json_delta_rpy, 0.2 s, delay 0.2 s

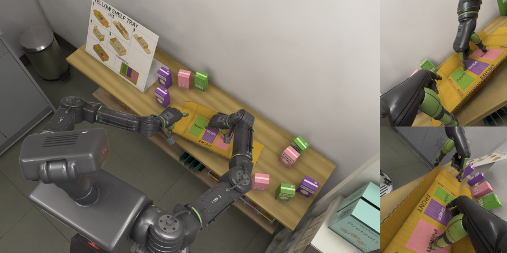R 572 -124 814, 1 -2 -100, 3 100 -2, 63, tips 14 -5 125, 11 102 124, 6 45 63, -10 43 56, -22 42 51. L 509 35 856, 24 -4 -97, -95 21 -24, 72, tips 15 12 123, 15 -106 124, 6 -43 74, -10 -40 66, -21 -39 59. Base. Camera -56 -364 2116, 41 24 -88, 49 -87 -1

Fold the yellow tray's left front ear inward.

{"right": {"grip": 0.26, "thumb": {"thumb_x": 0.0, "thumb_y": 7.7, "thumb_z": 0.3}, "index": {"index_x": 0.0, "index_y": -8.0, "index_z": 0.0}}, "left": {"position": {"x": 23.9, "y": -13.8, "z": 2.7}, "rotation": {"roll": 0.5, "pitch": 0.5, "yaw": -2.3}}}
